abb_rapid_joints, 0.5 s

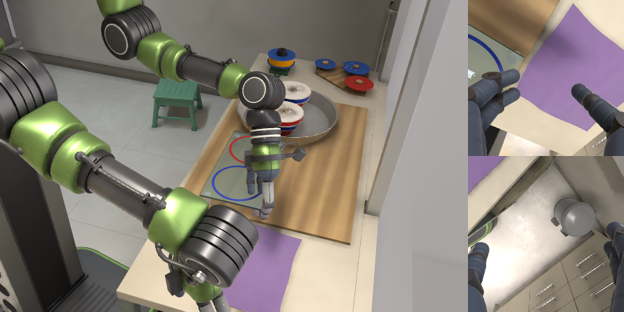R joints -1 41 38 16 -110 26, 647 -185 133, 10 -1 -100, 91 -41 9, 126, tips 0 -75 146, 12 74 147, -12 74 147. L joints -5 14 78 30 -65 128, 590 128 110, -2 0 -100, 64 -77 -1, 57, tips 0 38 146, 12 -37 147, -12 -37 147. Torso joints 828. Base. Camera 868 -524 779, -37 70 -62, 87 49 4
T_ROB_R: MoveAbsJ [-0.8,41.5,37.9,16.4,-110.1,25.8], vmax, fine, tool0;
T_ROB_R: g_MoveTo 126.1;
T_ROB_R: Set_thumb [0.0,-74.8,145.6];
T_ROB_R: Set_index [11.5,73.6,146.7];
T_ROB_R: Set_middle [-11.5,73.6,146.7];
T_ROB_L: MoveAbsJ [-4.7,13.5,78.0,30.4,-65.3,128.3], vmax, fine, tool0;
T_ROB_L: g_MoveTo 57.3;
T_ROB_L: Set_thumb [0.0,37.7,145.5];
T_ROB_L: Set_index [11.5,-36.7,146.5];
T_ROB_L: Set_middle [-11.5,-36.7,146.5];
Set_torso [827.6];
Set_base [0.0,0.0,0.0];

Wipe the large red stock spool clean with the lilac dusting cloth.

T_ROB_R: MoveAbsJ [-0.8,41.5,37.7,16.5,-110.0,25.8], vmax, fine, tool0;
T_ROB_L: MoveAbsJ [-15.6,17.9,61.1,21.9,-43.3,145.5], vmax, fine, tool0;
T_ROB_L: g_MoveTo 57.8;
T_ROB_L: Set_thumb [0.0,38.3,144.9];
T_ROB_L: Set_index [11.5,-37.3,146.3];
T_ROB_L: Set_middle [-11.5,-37.3,146.3];
Set_base [0.0,0.1,0.0];
